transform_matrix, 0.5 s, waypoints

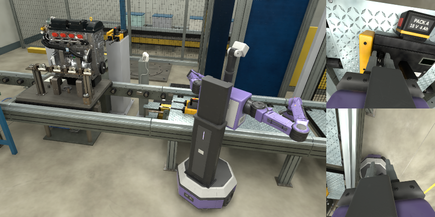R 320 -411 283, 0 0 -100, -50 -86 0, 30. L 569 382 88, 0 0 -100, -87 -50 0, 24. Base. Camera -1379 -648 1247, 65 56 -51, 67 -74 4
right matrix: 0.864 -0.504 -0.002 0.320 -0.504 -0.864 0.005 -0.411 -0.004 -0.003 -1.000 0.283; gripper: 0.030
left matrix: 0.501 -0.865 -0.005 0.569 -0.865 -0.501 0.002 0.382 -0.004 0.003 -1.000 0.088; gripper: 0.024
base: 0.000 0.000 0.000

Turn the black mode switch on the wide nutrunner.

right matrix: 0.864 -0.504 -0.002 0.320 -0.504 -0.864 0.004 -0.411 -0.003 -0.002 -1.000 0.283
left matrix: 0.456 -0.890 -0.001 0.569 -0.890 -0.456 0.001 0.382 -0.002 0.001 -1.000 0.087; gripper: 0.000
